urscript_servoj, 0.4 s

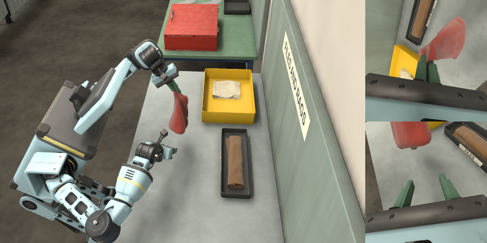R joints 124 45 -69 115 99 -57 1, 512 -49 165, 27 75 -60, 94 -33 1, 54. L joints 161 28 -79 88 94 -104 -20, 540 135 337, 52 1 -85, -84 -16 -52, 3. Torso joints 297. Base. Camera 704 -1144 1276, -9 75 -65, 100 9 -3
servoj([2.1707, 0.7884, -1.1991, 2.0042, 1.7224, -0.9868, 0.0090]) # right
rq_move(129) # right
servoj([2.8075, 0.4811, -1.3757, 1.5304, 1.6420, -1.8165, -0.3482]) # left
rq_move(249) # left
set_torso([0.297])
set_base([0.000, 0.000, 0.0000])

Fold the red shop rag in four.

servoj([2.1628, 0.7919, -1.1645, 1.9718, 1.7766, -0.9923, -0.0620]) # right
servoj([2.8071, 0.4654, -1.3720, 1.5154, 1.6437, -1.8274, -0.0399]) # left
rq_move(255) # left
set_base([0.000, 0.000, 0.0001])
